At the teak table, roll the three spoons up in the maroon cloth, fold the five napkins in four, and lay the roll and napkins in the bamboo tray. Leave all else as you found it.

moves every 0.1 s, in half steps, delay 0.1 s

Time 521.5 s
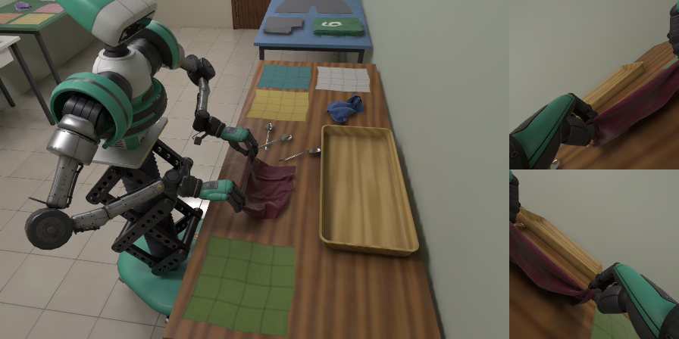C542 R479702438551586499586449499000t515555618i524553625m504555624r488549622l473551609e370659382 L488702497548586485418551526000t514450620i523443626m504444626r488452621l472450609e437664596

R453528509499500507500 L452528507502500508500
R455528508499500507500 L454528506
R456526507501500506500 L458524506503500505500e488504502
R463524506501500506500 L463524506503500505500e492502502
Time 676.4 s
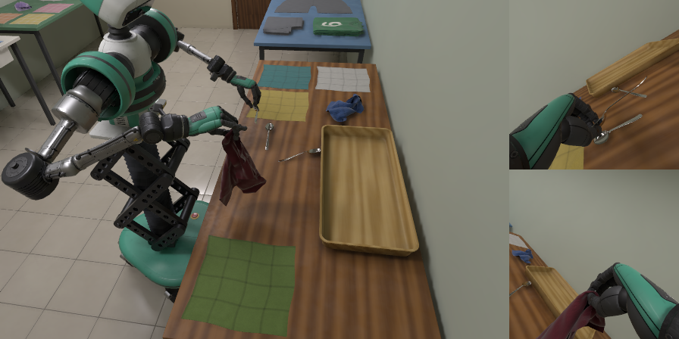C542 R480638447559577524572436528000t517546621i521557626m504550623r488549622l473587610e356641409 L492690569526594477406531517000t516458624i521445626m504446625r487443622l472449609e399647649

hold
hold
hold
hold
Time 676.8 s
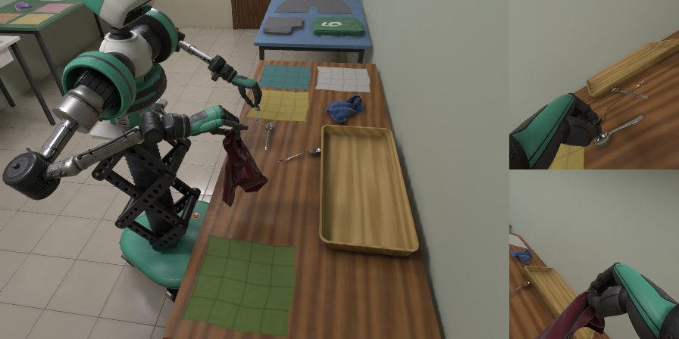C542 R480637447560577523571436528000t517546621i521557626m504550623r488549622l473587610e357641409 L493690569527593477407531517000t516458624i521445626m504446625r487443622l472449609e401647649

hold
hold
hold
hold
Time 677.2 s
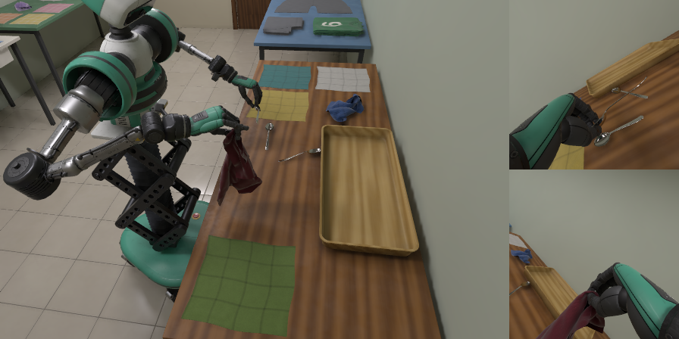C542 R481638447560577524571436528000t517546621i521557626m504550623r488549622l473587610e357641409 L493690569527594477407531517000t516458624i521445626m504446625r487443622l472449609e401647649

hold
hold
hold
hold
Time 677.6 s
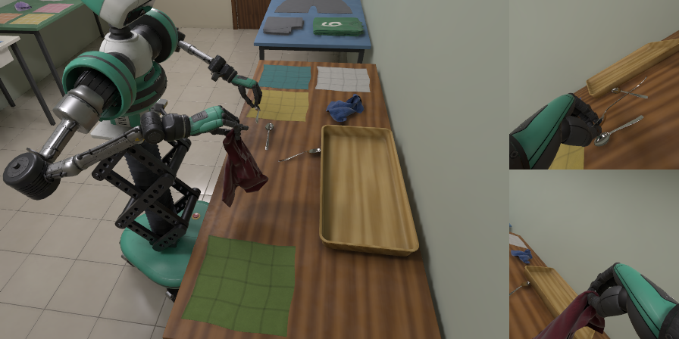C542 R480638447560577523571436528000t517546621i521557626m504550623r488549622l473587610e357641409 L493690569527594477407531517000t516458624i521445626m504446625r487443622l472449609e400647649

hold
hold
hold
hold
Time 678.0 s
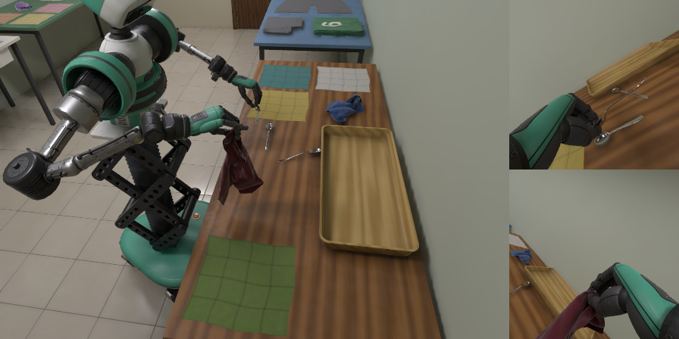C542 R480638447560577523571436528000t517546621i521557626m504550623r488549622l473587610e357641409 L493690569527594477407531517000t516458624i521445626m504446625r487443622l472449609e400647649

hold
hold
hold
hold
